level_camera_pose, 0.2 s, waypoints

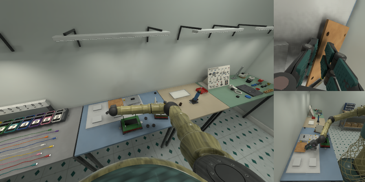R -255 795 674, -22 65 73, -19 -76 62, 18. Base. Camera 830, 0 64 77, 100 0 0
R436699419478565573481424562018 B500500500

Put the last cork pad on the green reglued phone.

R436699420478565573481424562018
